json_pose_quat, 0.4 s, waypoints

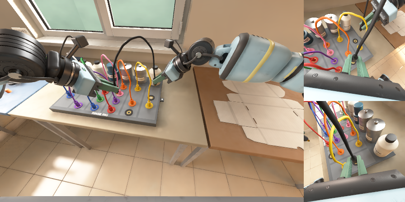R 612 -21 154, 27 64 -72, 92 -38 1, 16. L 506 140 197, 45 -52 -73, -77 -63 -2, 16. Base. Head 0 48. Camera 226 0 435, 67 0 -74, 0 -100 0
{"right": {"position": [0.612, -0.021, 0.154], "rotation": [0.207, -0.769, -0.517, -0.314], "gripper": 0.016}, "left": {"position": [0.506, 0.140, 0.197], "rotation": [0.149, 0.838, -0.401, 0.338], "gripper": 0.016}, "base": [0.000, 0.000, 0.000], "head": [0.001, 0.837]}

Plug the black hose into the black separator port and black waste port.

{"right": {"position": [0.612, -0.011, 0.108], "rotation": [0.227, -0.750, -0.523, -0.336], "gripper": 0.000}, "left": {"position": [0.506, 0.124, 0.121], "rotation": [0.144, 0.846, -0.351, 0.375], "gripper": 0.000}, "head": [0.002, 0.835]}
